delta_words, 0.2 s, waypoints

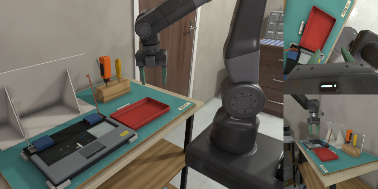R 44 313 778, 10 99 11, 97 -8 -21, 70. Base. Camera 1325, 0 43 90, 100 1 0

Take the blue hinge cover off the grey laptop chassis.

R left 100 near 26 tipaway 2 cw 10 tipleft 1 B500500500
